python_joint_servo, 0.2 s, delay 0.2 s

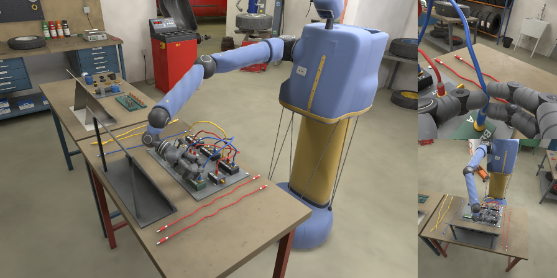R joints 88 11 -113 42 -44 80 114, 938 83 98, -45 80 -40, 84 53 10, 0, tips 0 -11 159, 15 8 160, -15 8 158. Torso joints 691. Base. Camera 1507 854 830, -53 -68 -51, -79 61 1
arm.servo_j([1.538, 0.186, -1.971, 0.740, -0.761, 1.401, 1.991])
arm.gripper.move(0.000)
arm.move_thumb(0.000, -0.011, 0.159)
arm.move_index(0.015, 0.008, 0.160)
arm.move_middle(-0.015, 0.008, 0.158)
torso.move(0.691)
base.move(0.000, 0.000, 0.000)

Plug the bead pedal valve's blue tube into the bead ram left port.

arm.servo_j([1.539, 0.190, -1.978, 0.740, -0.761, 1.409, 1.987])
arm.move_thumb(0.000, 0.009, 0.144)
arm.move_index(0.015, -0.012, 0.149)
arm.move_middle(-0.015, -0.003, 0.151)
